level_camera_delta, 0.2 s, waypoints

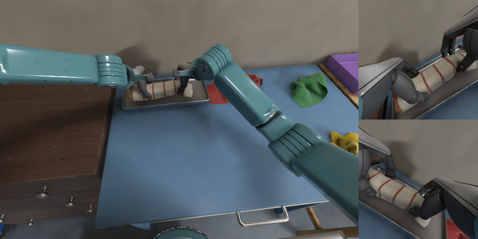R -2 436 458, -30 95 -1, -14 -3 99, 11, tips 15 29 125, 21 64 126, 4 45 125. L -110 437 443, 30 95 7, 12 3 -99, 39, tips 16 -16 124, 21 -71 125, 4 -68 126. Base. Head -6 54. Camera 1261, 0 81 58, 100 0 0

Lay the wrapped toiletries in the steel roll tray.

R499506504500500500489t500505499i500498499m500500500 L499505504500500500485t500488499i500507499m500504499 B500500500
